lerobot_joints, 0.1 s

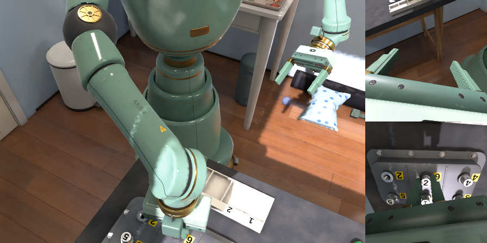R joints 82 18 -96 35 -114 85 -151, 628 -262 63, -1 0 -100, 59 81 -1, 19. L joints -10 58 -20 111 121 -38 83, 350 220 55, 35 -79 -49, -91 -18 -37, 110. Torso joints 322. Camera 870 -352 670, -62 26 -74, 39 92 0
{"right_j1.pos": 81.6, "right_j2.pos": 18.5, "right_j3.pos": -96.3, "right_j4.pos": 34.8, "right_j5.pos": -114.2, "right_j6.pos": 84.8, "right_j7.pos": -151.3, "right_grip.pos": 17, "left_j1.pos": -10.3, "left_j2.pos": 58.3, "left_j3.pos": -20.5, "left_j4.pos": 111.3, "left_j5.pos": 120.6, "left_j6.pos": -38.2, "left_j7.pos": 82.6, "left_grip.pos": 100, "t1.pos": 322.4}

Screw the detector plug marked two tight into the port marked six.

{"right_j1.pos": 81.1, "right_j2.pos": 18.7, "right_j3.pos": -94.9, "right_j4.pos": 34.8, "right_j5.pos": -115.5, "right_j6.pos": 85.2, "right_j7.pos": -124.5, "right_grip.pos": 0, "left_j1.pos": -10.3, "left_j2.pos": 58.3, "left_j3.pos": -20.5, "left_j4.pos": 111.3, "left_j5.pos": 120.6, "left_j6.pos": -38.1, "left_j7.pos": 82.7, "left_grip.pos": 100, "t1.pos": 322.4}
